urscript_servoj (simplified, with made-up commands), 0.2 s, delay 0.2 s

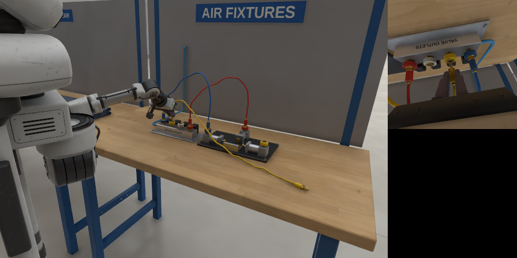R joints -91 91 79 100 -62 -65 -44, 766 415 108, 64 36 -68, -50 87 -1, 14. Torso joints 557. Camera 156 -655 490, 54 77 -35, 83 -56 2
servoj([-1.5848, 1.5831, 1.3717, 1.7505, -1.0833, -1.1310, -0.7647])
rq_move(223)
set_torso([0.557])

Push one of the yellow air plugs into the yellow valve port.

servoj([-1.5890, 1.5455, 1.3977, 1.7605, -1.0397, -1.1138, -0.7740])
rq_move(255)
